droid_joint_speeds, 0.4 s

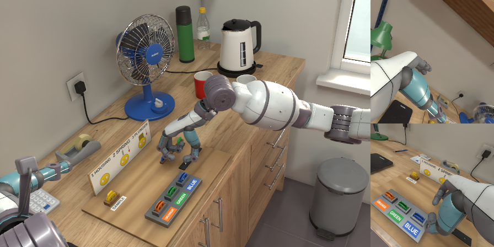R joints 61 43 -26 105 54 -77 33, 764 -228 80, -5 31 -95, 99 11 -1, 12, tips 24 34 134, 26 79 135, 9 54 93. L joints 75 34 -5 104 60 -76 73, 814 241 456, 31 -87 -37, -94 -34 1, 119, tips 21 13 152, 30 -130 154, 6 -130 154. Torso joints 479. Camera 357 549 873, 35 -72 -60, -92 -38 -8

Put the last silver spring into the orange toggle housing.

[-0.03, 0.08, 0.04, -0.15, 0.25, 0.13, -0.48, 0.91, 0.000, -0.001, -0.002, 0.001, -0.006, -0.002, 0.000, -0.001, -0.006, 0.00, 0.00, 0.00, 0.00, 0.00, 0.00, 0.00, 0.00, 0.000, 0.000, 0.000, 0.000, 0.000, 0.000, 0.000, 0.000, 0.000, 0.000]
